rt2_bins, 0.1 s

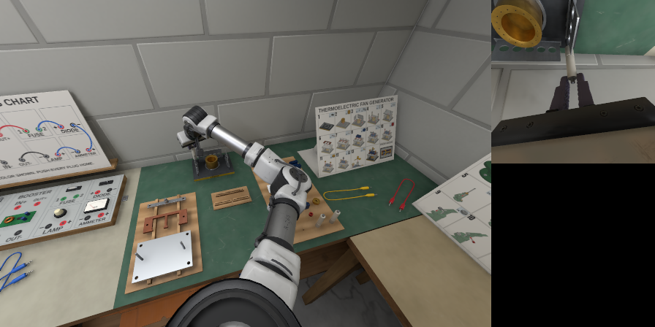R 902 124 108, 49 25 -84, -46 89 0, 15. Base. Camera 252 -13 592, 72 -11 -69, -15 -99 0

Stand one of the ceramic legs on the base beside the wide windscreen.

0 128 128 128 128 128 128 237 128 128 128
